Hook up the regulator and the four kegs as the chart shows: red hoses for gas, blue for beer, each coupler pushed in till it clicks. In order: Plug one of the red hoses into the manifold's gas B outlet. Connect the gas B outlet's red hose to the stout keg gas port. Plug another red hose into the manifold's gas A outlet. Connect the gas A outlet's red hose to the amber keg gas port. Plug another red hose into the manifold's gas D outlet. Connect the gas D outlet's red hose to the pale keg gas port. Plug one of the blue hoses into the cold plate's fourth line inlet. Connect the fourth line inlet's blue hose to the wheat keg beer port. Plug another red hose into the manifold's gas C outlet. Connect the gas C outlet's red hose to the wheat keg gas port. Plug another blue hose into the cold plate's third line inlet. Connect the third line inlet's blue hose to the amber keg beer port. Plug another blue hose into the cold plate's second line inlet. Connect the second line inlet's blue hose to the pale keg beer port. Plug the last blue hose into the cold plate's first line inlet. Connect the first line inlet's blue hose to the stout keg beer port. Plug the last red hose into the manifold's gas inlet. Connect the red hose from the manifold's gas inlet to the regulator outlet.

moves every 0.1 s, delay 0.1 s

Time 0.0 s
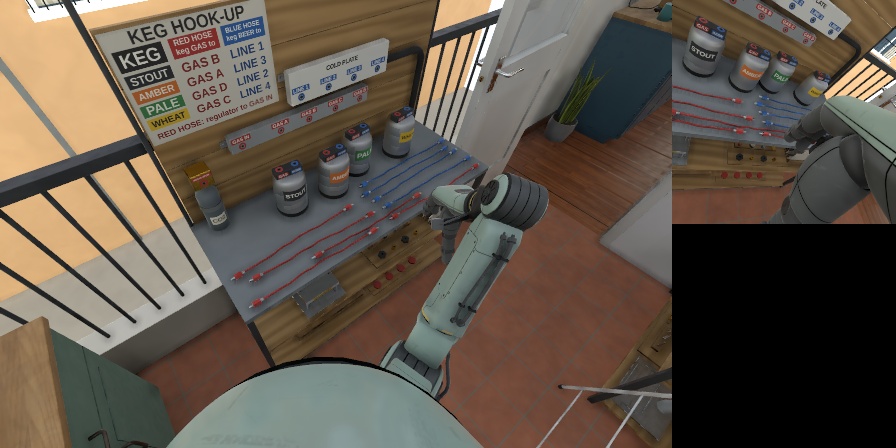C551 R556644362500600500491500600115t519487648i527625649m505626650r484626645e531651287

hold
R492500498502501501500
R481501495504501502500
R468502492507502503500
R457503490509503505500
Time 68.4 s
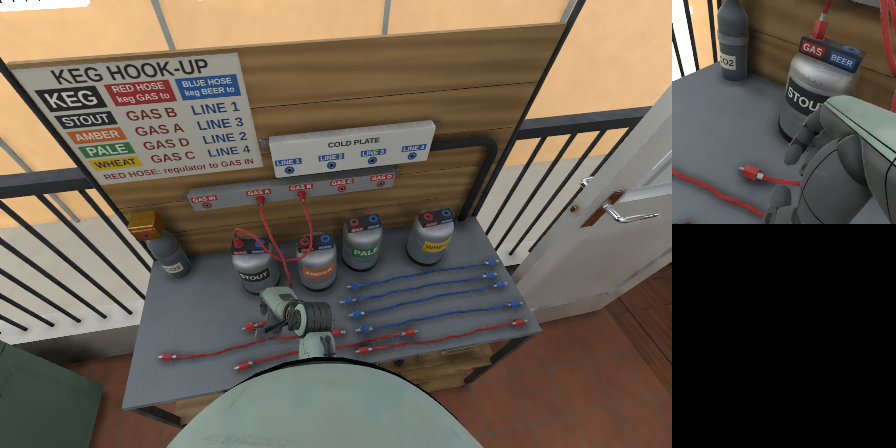C551 R450713337463592486469502595014t522533629i523580630m508553589r486549580e500666233

R481521511504509492500
R480522510504508493500
R481523506502506495500
R482524502501504497500
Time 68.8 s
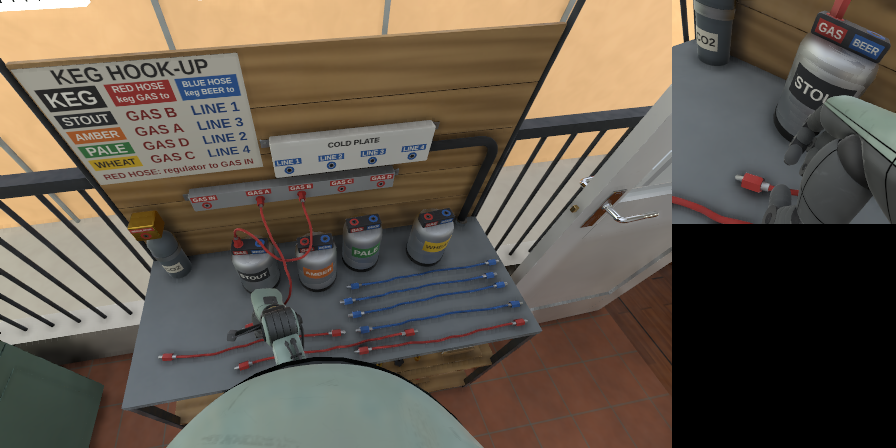C551 R441723342473596494481501598014t522533629i523580630m508553589r486549580e501666237

R486524500
R491522499
R496519499501500500500
R499516500
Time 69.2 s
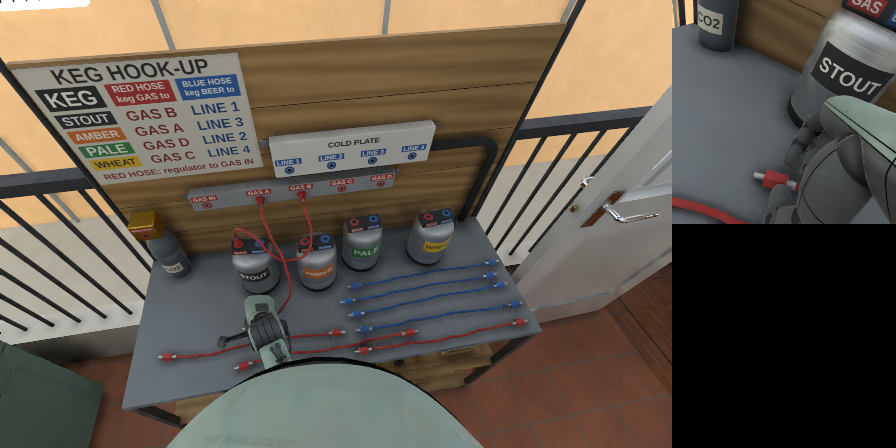C551 R436734342475597495484500599014t522533629i523580630m508553589r486549580e500667240

R500510500
hold
hold
R500501499i500499500
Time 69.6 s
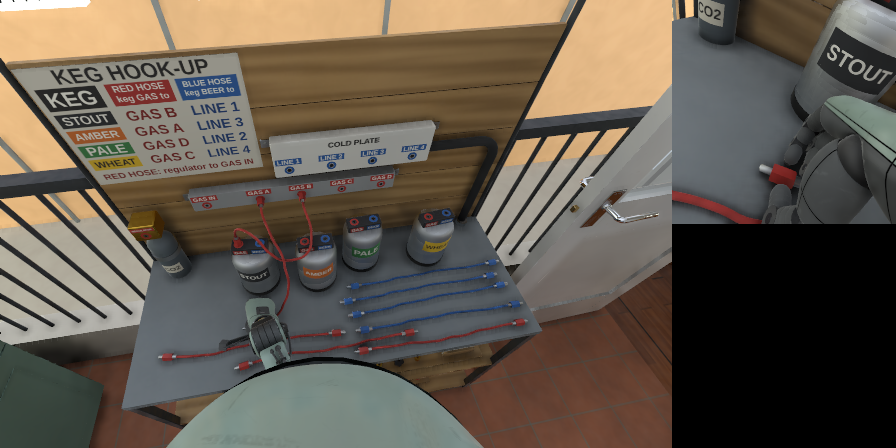C551 R436737342475597496484500599014t522533629i523580630m508553589r486549580e500667241

R500502500t500503500i500496500
Rt500504500i500495500
Rt500504500i500495500
Rt500503500i501495500
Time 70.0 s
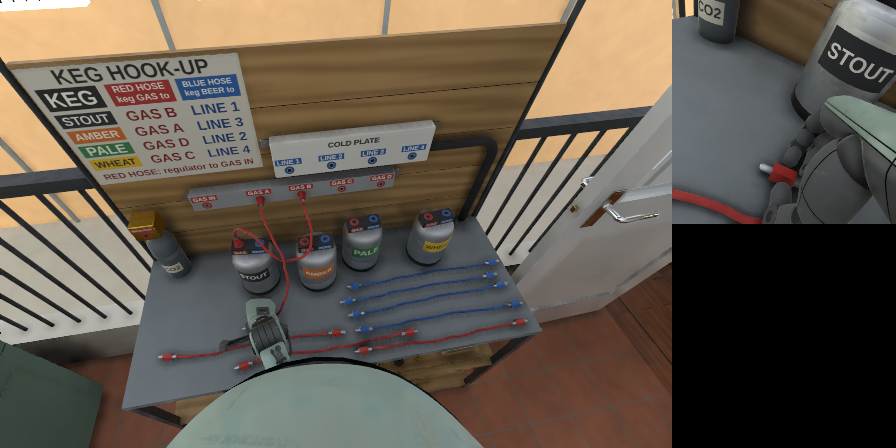C551 R436738342475597496484500599010t522536629i523576631m508553589r486549580e500667241

Ri501495500
Rt500498500i500499500
R500498500t500502498i500496498m500500498r500500498
R501487500t501508496i501492495m500499496r500500496
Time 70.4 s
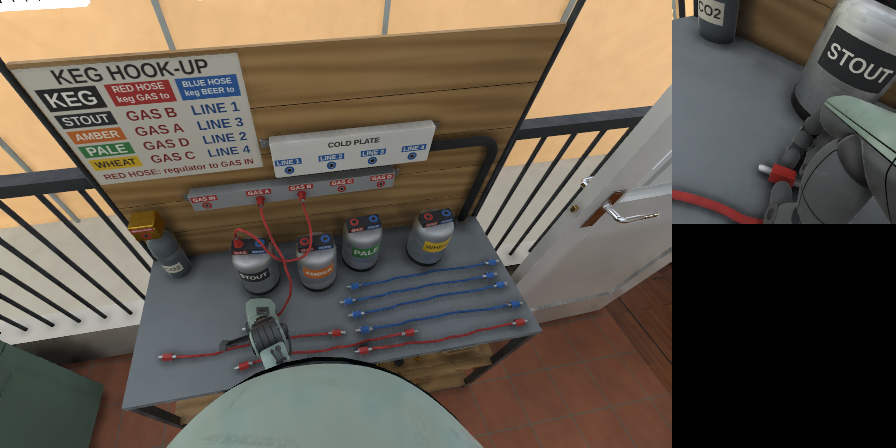C551 R436738342475597496484500599008t522536629i524573631m508553589r486549580e500667241

R502475500501498499500t501513494i502488494
R506468500503494496500i502489495m500500496r500500496
R511467500504489494500t501512495m500500496r500500497
R514470501505487492500m500500496r500500497
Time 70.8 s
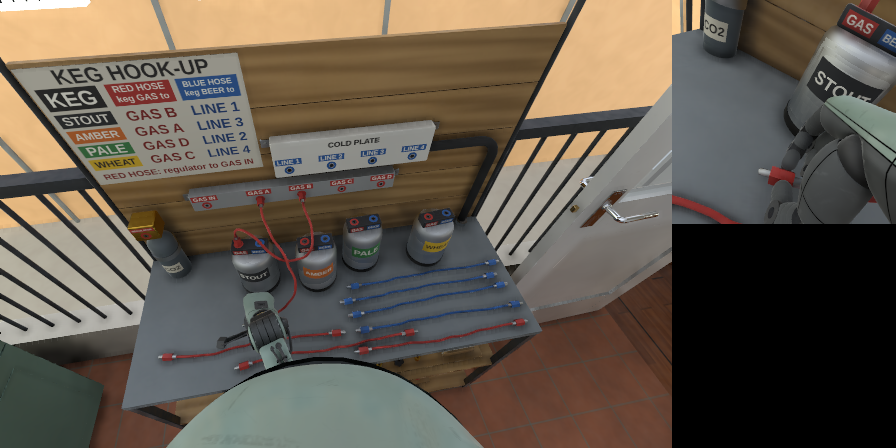C551 R438726342479598498477497597005t522537629i524571630m508552585r486549575e501666239

R516475501506486492500m500500496r500501497
R516477501506485492500m500500496r500501497
R515476501506485492500
R515476501507486491500t502513494m500500497r500501497
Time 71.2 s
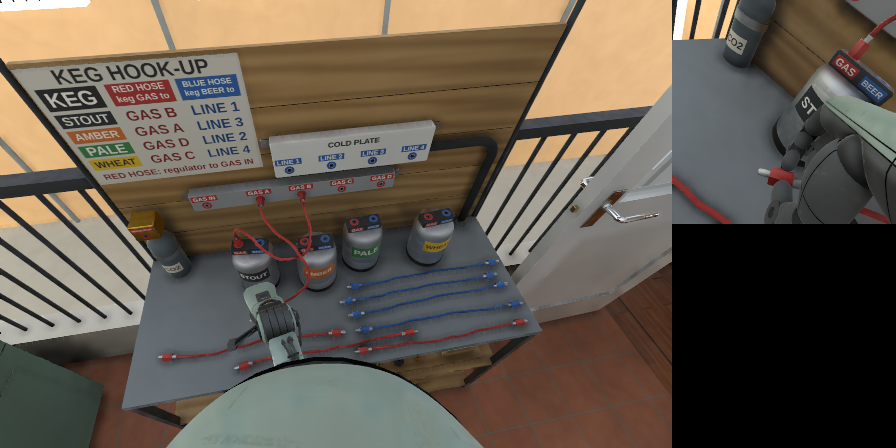C551 R446715343491599504456492589005t522537629i524570630m508552579r486550571e501666236

R516477502507486491500
R515477502507486491500m500501498r500501498
R515477503507487492500
R515478504508488491500m500501499r500501499
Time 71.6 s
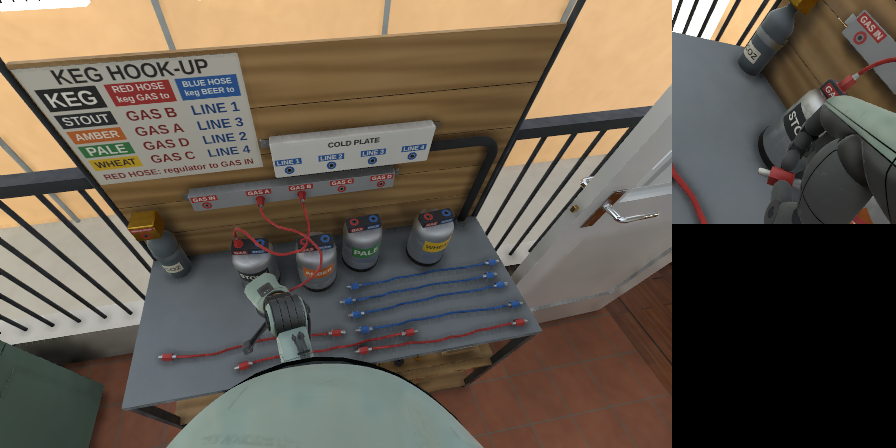C551 R453704344502599515437490577005t522537629i524570630m508553577r486551568e501666235

R514479505509488491500
R513479506510489491500t501511494i502491496m500501499r500501499
R512479506511490491500t501507496i501495498
R512480507512490491500t501506497i501496498
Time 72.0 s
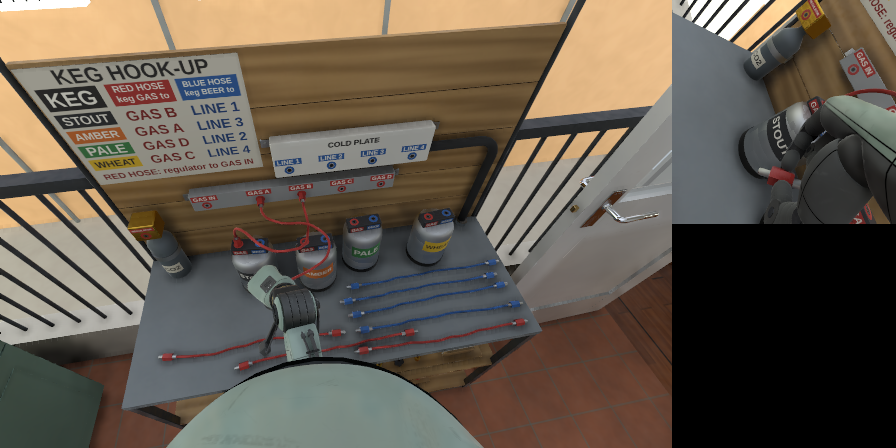C551 R460694347511594531423489562006t522538629i525570630m508554576r486552567e501666234

R512481509512491492500
R512481510513492492500t500505497
R511481510514492492500
R510482510513492492500
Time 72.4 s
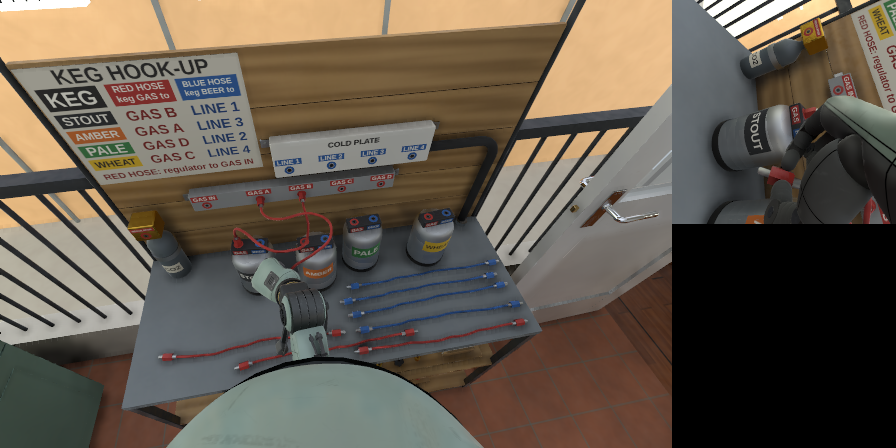C551 R465685352517584551413488548006t522538629i525571630m508554575r486552567e501666233

R510482511514492492500
R511483512514492492500
R511484512514493492500
R510485514514493492500t500507498i500494498
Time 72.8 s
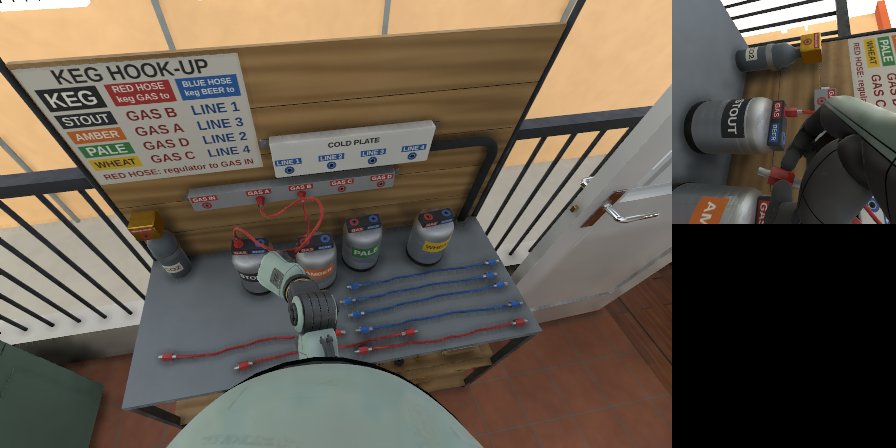C551 R470676358518569570407490535006t522537629i525571630m508554575r486552567e500666231

R510486517515494493500
R508490524516496493500
R506495531516499493500t501508497i501493497
R504499534513500495500
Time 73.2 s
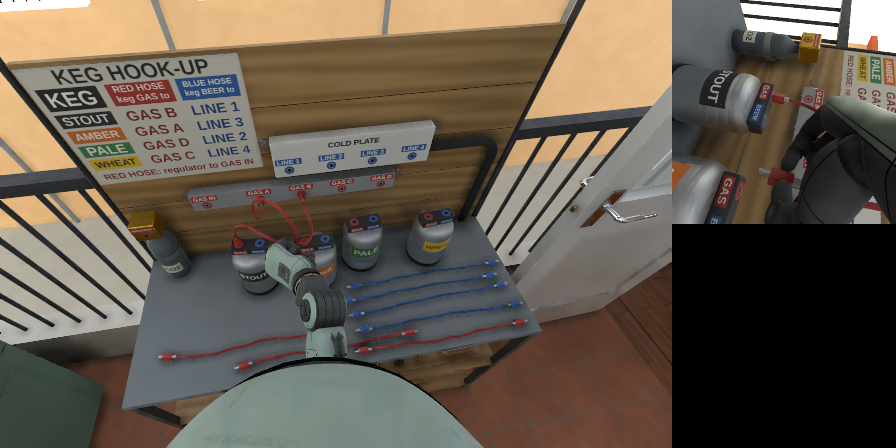C551 R474670368519549585403494525006t522538629i524570631m508554575r486552567e499666232

R503501534509500497500t501509496i502492497
R503501531505501499500t501511495i502491496
R502501528t501512494i502490495
R501502523501500500500t502513494i502489494
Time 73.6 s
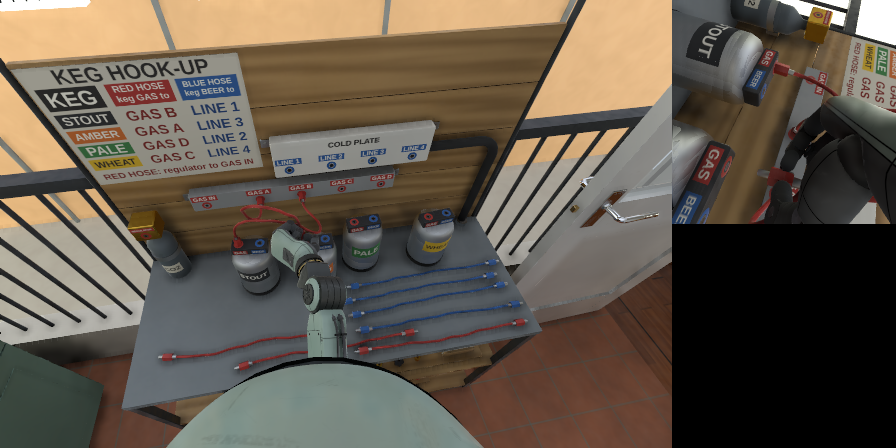C551 R476670383522538590404494526006t522537630i525570631m508554575r486552567e498667241

R501501518t501510496i501492496
R501500510t501508497i501494497
hold
hold
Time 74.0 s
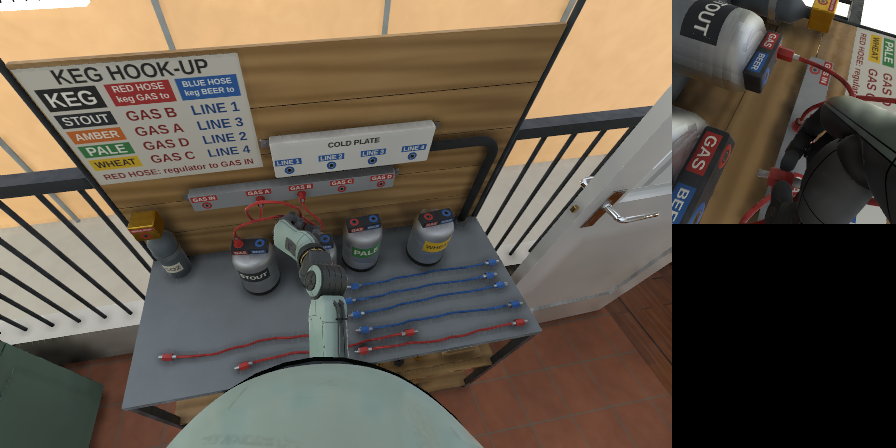C551 R476671389522537590403494525006t522537630i525570631m508554575r486552567e498667248

hold
hold
hold
R500509498495500501500
R499518496491500502500
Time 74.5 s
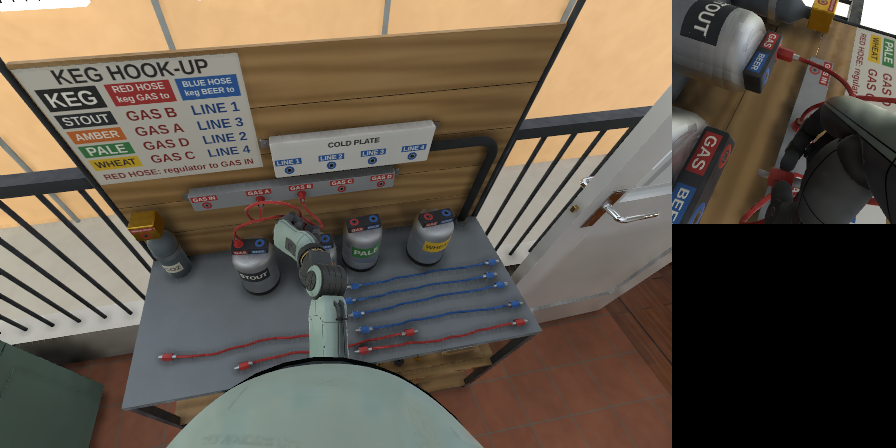C551 R476671389522537590403494525005t522538630i525570631m508554575r486552567e498667248

R499520497493500502500
R500517498495500502500
R500512499
R500508500
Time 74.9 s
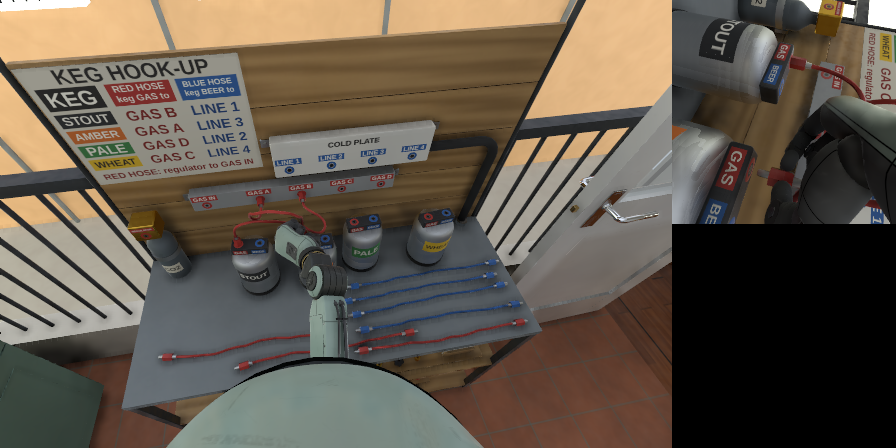C551 R476679387520547586404494526005t522538630i525570631m508554575r486552567e498667248

R500506500
R501505500500500501500
Rt501509496i500493497
Rt502510495i501492496
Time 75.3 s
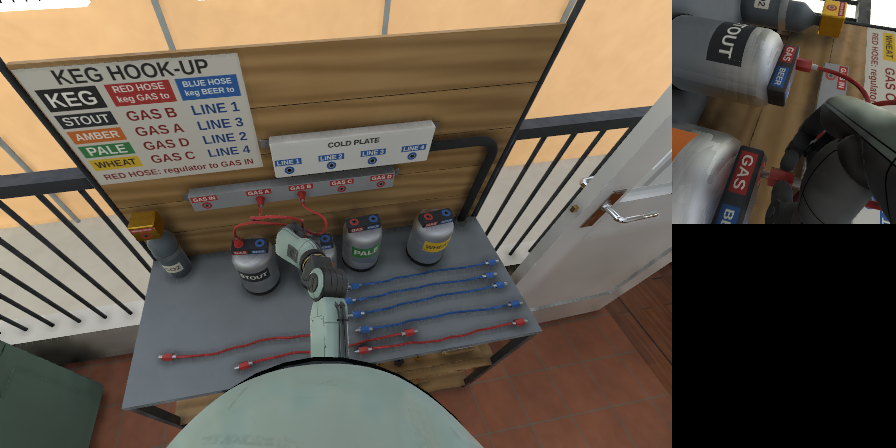C551 R476681387520547586404493526005t521538630i525570631m508554575r486552567e498667248

Rt502511495i501491496
Rt502513494i502489495
Rt503516492i503486493m500500501
R499505500500500499500t503523488i504480488r500500501
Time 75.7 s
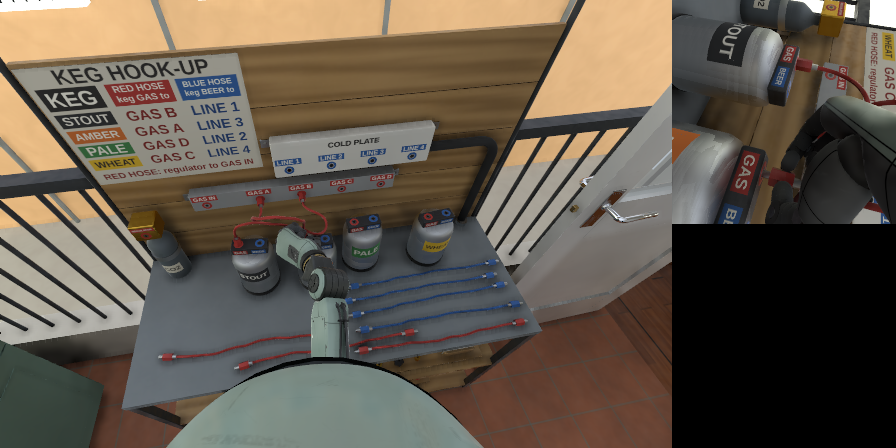C551 R476682387520548586404493526005t521538630i524570631m508554575r486552567e498667248

R499507500501500497500
R500508500t504523487i503479487
R501509500500500500500
R502510500
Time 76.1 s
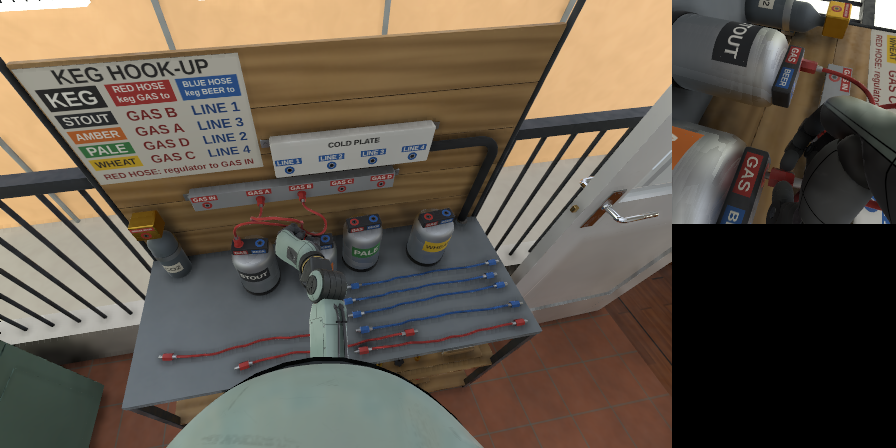C551 R476683387521546586404495526005t521538630i525570631m508554576r486552568e498667248

R502511500499500501500
R502511501
R502510500
R501507500
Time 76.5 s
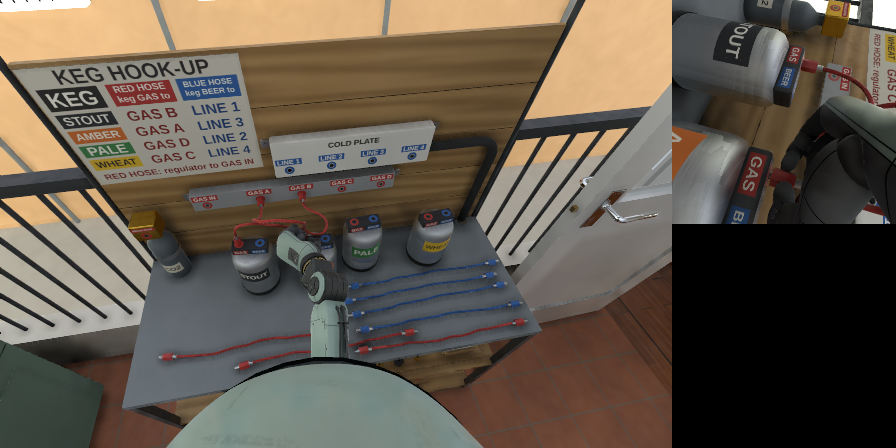C551 R476684388520546586404493526005t520538630i524570631m508554576r486552568e498667248

R501503500499500499500
R500500501
R500498501
hold
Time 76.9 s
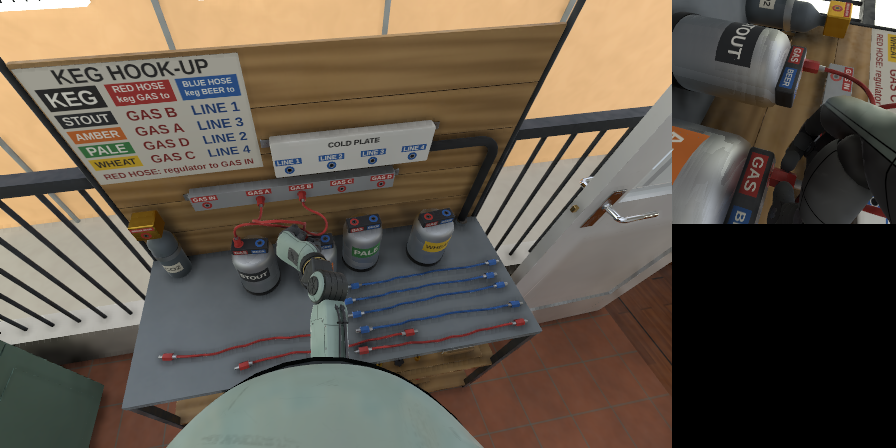C551 R476684387521547586404495526005t520538630i524570631m508554576r486552568e498667248

Rt504520489i503482490m500500499r500500499
R499498500
Rt504522488i503481489
Rt504524487i501479487
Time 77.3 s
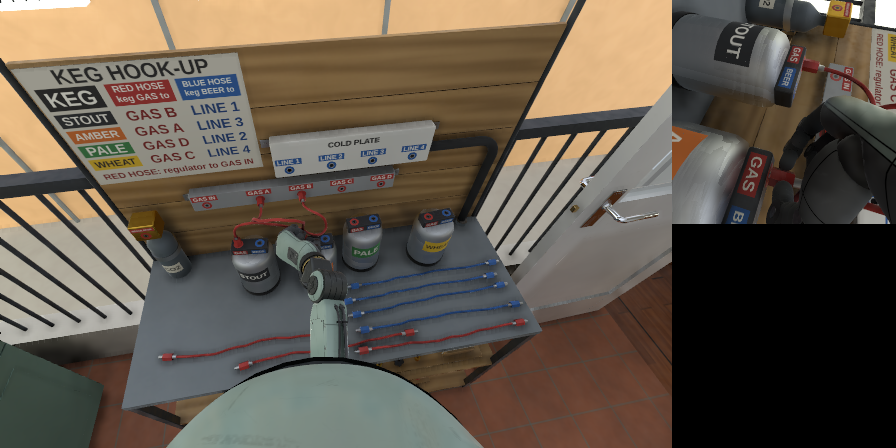C551 R476683387521547586404495526005t521538630i527570631m508554576r486552567e498667247

Ri502479487
hold
R500500500501499500500
R500502500503499502500
